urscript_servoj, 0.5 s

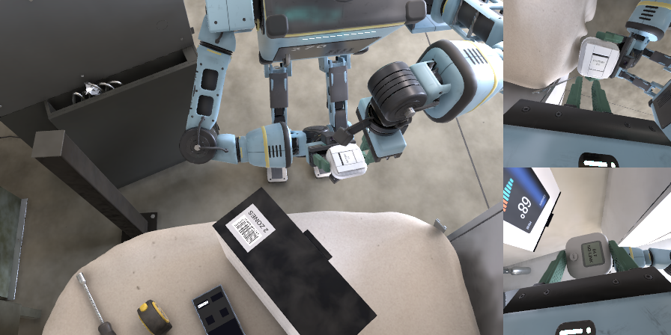R joints 81 25 -91 115 92 84 92, 473 -33 106, 67 12 74, -10 99 -7, 77. L joints 142 11 -84 84 109 -102 -7, 481 2 166, 1 1 -100, -99 -12 -1, 19. Torso joints 353. Camera 828 -241 919, -41 1 -91, 10 99 -4
servoj([1.4063, 0.4319, -1.5805, 2.0035, 1.5990, 1.4624, 1.6003]) # right
rq_move(76) # right
servoj([2.4808, 0.1885, -1.4640, 1.4687, 1.9111, -1.7799, -0.1200]) # left
rq_move(211) # left
set_torso([0.353])

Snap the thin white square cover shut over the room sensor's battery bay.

servoj([1.5546, 0.8110, -1.7278, 2.1869, 1.4085, 1.2274, 1.5033]) # right
rq_move(99) # right
servoj([2.5711, 0.4040, -1.4948, 1.5652, 2.0012, -1.8245, -0.2226]) # left
rq_move(135) # left
